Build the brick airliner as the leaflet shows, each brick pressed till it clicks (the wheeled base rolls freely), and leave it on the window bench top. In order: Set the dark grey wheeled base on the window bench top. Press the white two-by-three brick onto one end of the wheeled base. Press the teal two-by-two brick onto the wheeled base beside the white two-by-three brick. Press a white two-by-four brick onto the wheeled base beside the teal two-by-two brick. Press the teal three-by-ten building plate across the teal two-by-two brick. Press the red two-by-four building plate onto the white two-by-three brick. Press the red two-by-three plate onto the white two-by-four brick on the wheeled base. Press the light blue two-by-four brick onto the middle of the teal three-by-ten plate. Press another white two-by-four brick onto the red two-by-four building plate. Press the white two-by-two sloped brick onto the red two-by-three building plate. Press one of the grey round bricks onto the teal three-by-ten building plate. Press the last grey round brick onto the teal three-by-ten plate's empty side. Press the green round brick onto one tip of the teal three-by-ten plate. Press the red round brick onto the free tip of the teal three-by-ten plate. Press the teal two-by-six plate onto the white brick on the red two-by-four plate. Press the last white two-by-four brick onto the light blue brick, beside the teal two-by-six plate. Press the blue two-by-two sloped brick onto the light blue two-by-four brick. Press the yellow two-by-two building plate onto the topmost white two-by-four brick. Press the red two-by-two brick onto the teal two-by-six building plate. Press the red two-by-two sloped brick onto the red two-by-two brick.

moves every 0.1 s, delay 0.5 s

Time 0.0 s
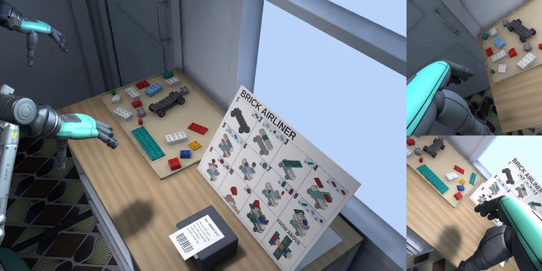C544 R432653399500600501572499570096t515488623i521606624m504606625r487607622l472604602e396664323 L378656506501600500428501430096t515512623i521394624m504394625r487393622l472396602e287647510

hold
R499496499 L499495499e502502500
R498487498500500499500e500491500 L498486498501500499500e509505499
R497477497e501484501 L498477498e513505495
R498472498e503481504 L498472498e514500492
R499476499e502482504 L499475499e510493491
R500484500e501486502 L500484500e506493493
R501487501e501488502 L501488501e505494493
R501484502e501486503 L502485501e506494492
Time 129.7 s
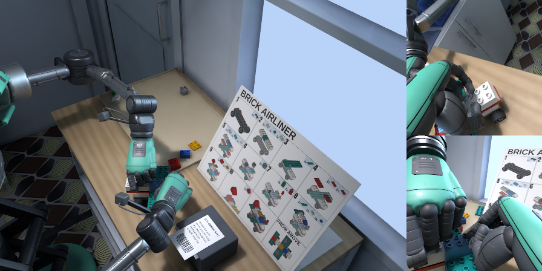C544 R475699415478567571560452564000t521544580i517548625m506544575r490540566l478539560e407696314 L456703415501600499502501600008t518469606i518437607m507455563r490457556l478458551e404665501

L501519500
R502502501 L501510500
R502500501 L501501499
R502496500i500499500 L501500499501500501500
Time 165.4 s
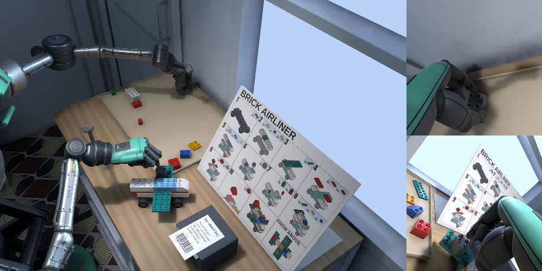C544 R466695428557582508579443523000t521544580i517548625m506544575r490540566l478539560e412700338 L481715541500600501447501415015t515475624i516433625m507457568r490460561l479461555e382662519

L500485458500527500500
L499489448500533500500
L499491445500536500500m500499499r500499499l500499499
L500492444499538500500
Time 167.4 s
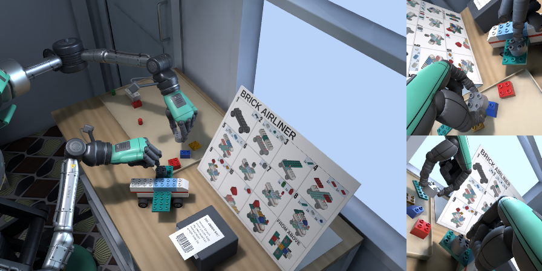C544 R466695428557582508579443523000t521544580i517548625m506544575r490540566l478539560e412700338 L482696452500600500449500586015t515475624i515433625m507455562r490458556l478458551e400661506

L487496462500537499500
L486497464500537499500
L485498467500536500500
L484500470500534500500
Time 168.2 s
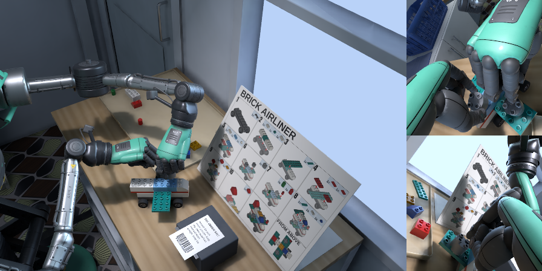C544 R466695428557582508579443523000t521544580i517548625m506544575r490540566l478539560e412700338 L476691414501600500552500585015t515475624i515433625m507455562r490458556l478458551e420657468

hold
hold
hold
R503499500 L500505500501499500500
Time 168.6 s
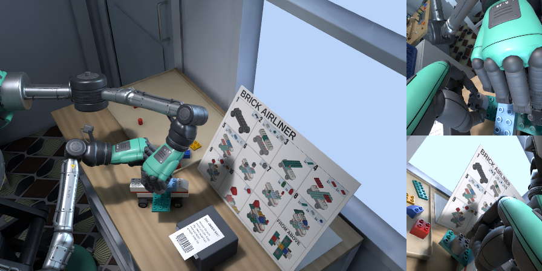C544 R466695428557582508579443523000t521544580i517548625m506544575r490540566l478539560e412700338 L470693404500600500581500559015t515475624i515433625m507455562r490458556l478458551e422657455

R506500501500499500500 L500510500501498500500e499502504
R505501501 L500514500
R502502501 L500512501
L499509501
R499502500 L500504500
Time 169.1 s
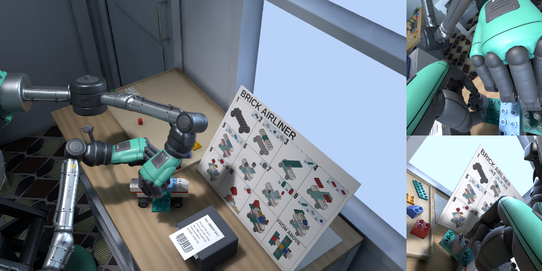C544 R466695428557582508579443523000t521544580i517548625m506544575r490540566l478539560e412700338 L470694403500600500584500555015t515475624i515433625m507455562r490458556l478458551e422657454

L500501500
R500502500 L500501500
R500502500 L500501500
R500502500 L500501500t502485497i501513497r500499500
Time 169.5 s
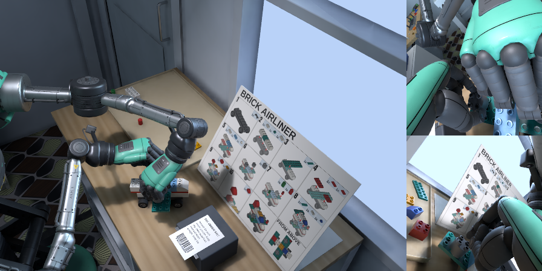C544 R468696428557582508579443524000t521544580i517548625m506544575r490540566l478539560e413700338 L470700404500600501583499556015t515475624i515433625m507455562r490458556l478458551e422659455

R500502500 L499501499
R500502500
R500502500e501498498 L500501500
R500502499 L500501501
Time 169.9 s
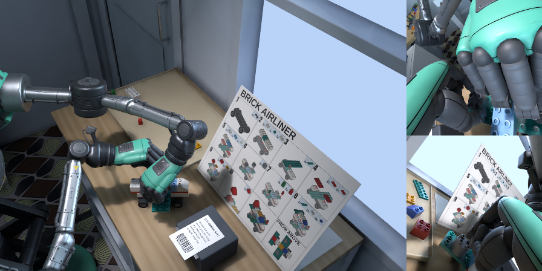C544 R468696428557582508579443524000t521544580i517548625m506544575r490540566l478539560e412700337 L470701404500600501583499556015t515475624i515433625m507455562r490458556l478458551e422659455

R500502499
L500501500
R500501500
hold
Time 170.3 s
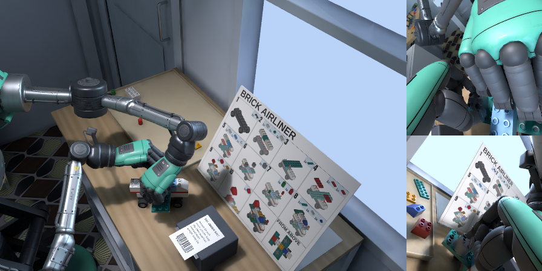C544 R468697428557582508579443524000t521544580i517548625m506544575r490540566l478539560e412700337 L470701404500600501583499556015t515474624i515433625m507455562r490457556l478458551e422659455

hold
hold
R500502500 Lt502480494i503520493
R500504500i500499500 Lt503479493i504522492
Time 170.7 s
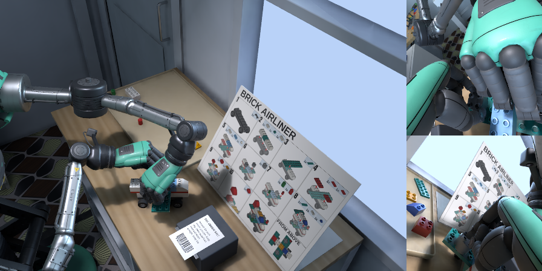C544 R468698428557582508579443523000t521544580i517548625m506544575r490540566l478539560e412700337 L470701404500600501583499556015t515474624i515433625m507455562r490457556l478458551e422659455

R500506499 L500503500t503477493i504523492
R500507499 L500506500
R501508499 L500507500
R501510500 L501509500t502476493
R502512500499500501500 L501511500
R502513500 L501511500
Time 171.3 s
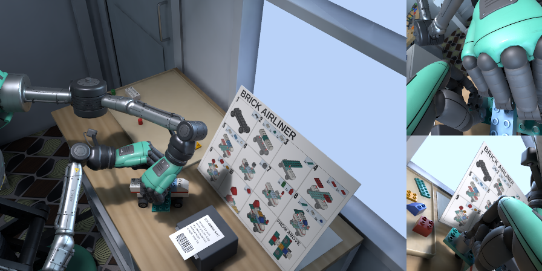C544 R468699428557582508579443523000t521544580i517549625m506544575r490540566l478539560e412700337 L470701404500600501583499556015t515474624i515433625m507455562r490457556l478458551e422659455

R503513500 L501511500
R504512500i501495499
R505507500 L502505500500500501500
R505501500i501493498 L502500500
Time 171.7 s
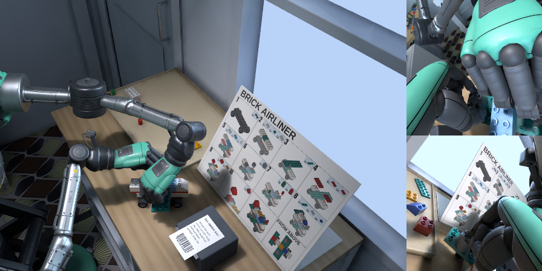C544 R467699428558581509578442523000t521544580i517550625m506544575r490540566l478539560e411701336 L469702404501600500583499556015t515474624i515434625m507455562r490457556l478458551e421660455

R505497500 L501499500
R502495500i501493498
Ri501494498
R499497500
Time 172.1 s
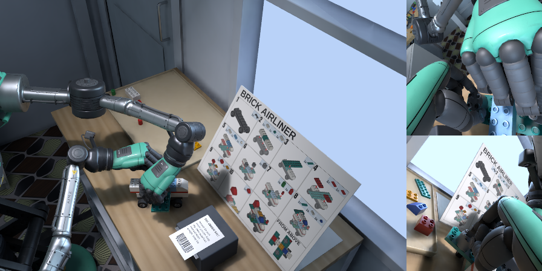C544 R467699428559581509577441523000t521544580i516552626m506544575r490540566l478539560e411701336 L469702404502600501583498556015t515474624i515434625m507455562r490457556l478458551e421660455

Ri500501500
Ri500502501
hold
hold
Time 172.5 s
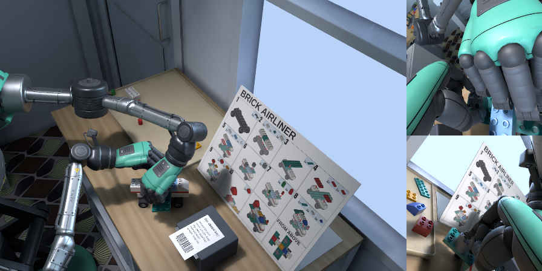C544 R468698428557582508579443524000t521544580i517547624m506544575r490540566l478539560e412701337 L470702404501600500583499556015t515474624i515434625m507455562r490457556l478458551e422660456

Ri499502501
Lt501488497i502512497
Lt500500499i500501500
Lt500501500i500499500
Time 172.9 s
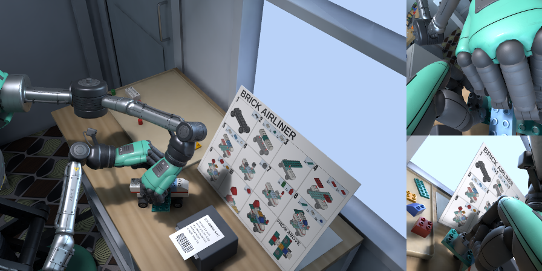C544 R468698428557582508579443524000t521544580i518545623m506544575r490540566l478539560e412700337 L470702404501600500583499556015t515474624i515434625m507455562r490457556l478458551e421660456

Lt500501500i500498500
L500500500t500501500i500498500
Lt500502500i500497500
Lt500505500i500495500m500501504r500502503l500501503
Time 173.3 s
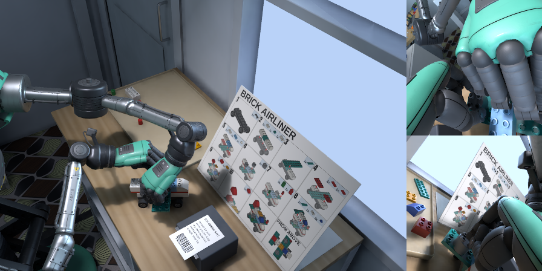C544 R468698428557582508579443524000t521544580i517547624m506544575r490540566l478539560e412700337 L469702404501600500583499556015t515474624i515433625m507455562r490457556l478458551e421660456

Lt500504500m500502507r500503504
Lm500501508r500502506l501502506
Lm500501507l500501503
L500499500m500500505l500500503
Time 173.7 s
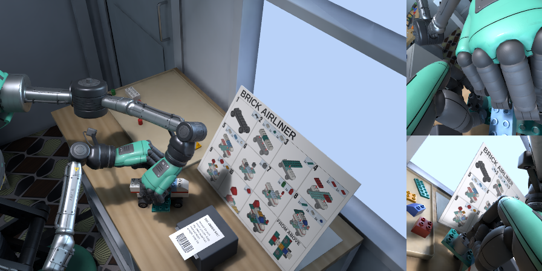C544 R468698428557582508579443524000t521544580i517548624m506544575r490540566l478539560e412700337 L470702404501600500583499556019t515477624i515431625m507455562r490457556l478458551e421660456

Lr500500502l500500502
L500493500r500500502
L501482501500498500500r500500502
L504475505500491500500r500500502l501500501
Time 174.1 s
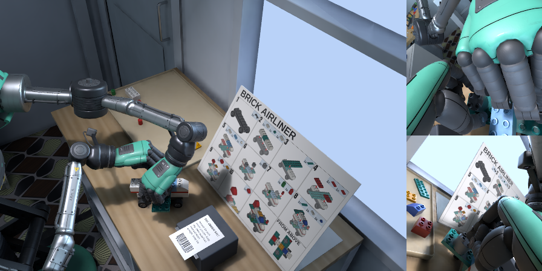C544 R468698428557582508579443524000t521544580i517548624m506544575r490540566l478539560e412700337 L470702404501600500583499556024t515481624i515426625m507456570r490460561l478460555e421660456

L509477513500480500500r500500502
L513482520500471500500m500500501l501500501e496495536
L514487525500465500500
L512491527500464500500l500501501
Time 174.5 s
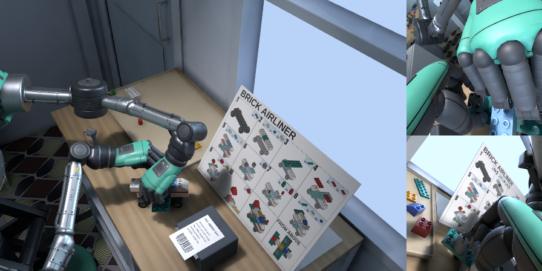C544 R468698428557582508579443524000t521544580i517548624m506544575r490540566l478539560e412700337 L470700404501600500583499556025t515481624i515426625m507457574r490459564l478460558e422659456

L510494528500464500500
L508496530500463500500
L506497533500463500500e477502549
L501499537500464500500e472500550
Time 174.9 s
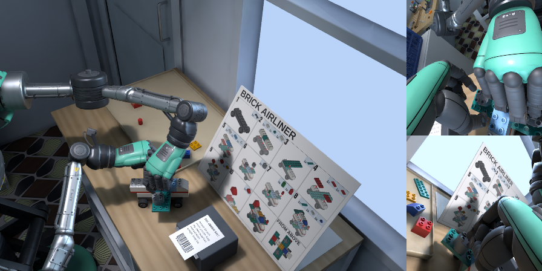C544 R468698428557582508579443524000t521544580i517548624m506544575r490540566l478539560e412700337 L473692408501600501566499575025t515481624i515426625m507457574r490459566l479460559e421657464

L495501542500464500500
L488503547500464500500
L480504552500466500500
L474505555500468500500
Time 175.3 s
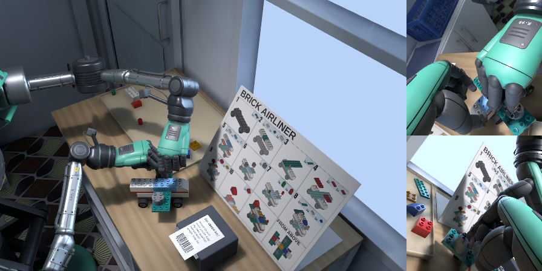C544 R468698428557582508579443524000t521544580i517548624m506544575r490540566l478539560e412700337 L478689420500600501518499598025t515481624i515426625m507457574r490459566l479461560e416658483

L470506555500471500500
L468507554500474500500
L467508553500475501500
L466508552500475501500
